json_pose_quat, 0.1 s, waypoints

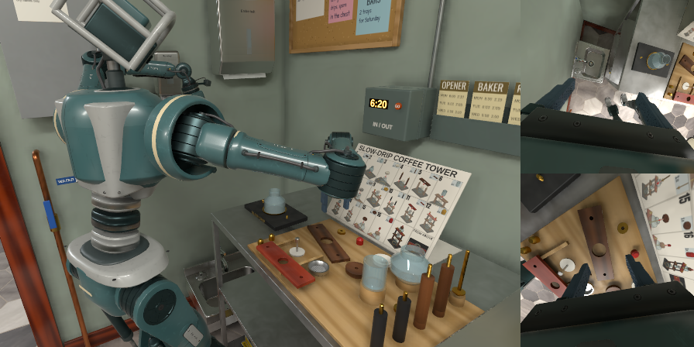R 469 -379 135, 1 2 -100, 77 -64 0, 64. L 511 226 349, 24 -19 -95, -40 -91 9, 110. Base. Camera -385 -722 566, 76 56 -33, 59 -81 -2
{"right": {"position": [0.469, -0.379, 0.135], "rotation": [0.005, -0.905, -0.425, -0.008], "gripper": 0.064}, "left": {"position": [0.511, 0.226, 0.349], "rotation": [0.072, 0.969, -0.195, 0.137], "gripper": 0.110}, "base": [0.000, 0.000, 0.000]}

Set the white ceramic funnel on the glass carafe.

{"right": {"position": [0.446, -0.475, 0.119], "rotation": [0.000, -0.905, -0.424, -0.004]}, "left": {"position": [0.511, 0.226, 0.348], "rotation": [0.075, 0.969, -0.192, 0.137]}}
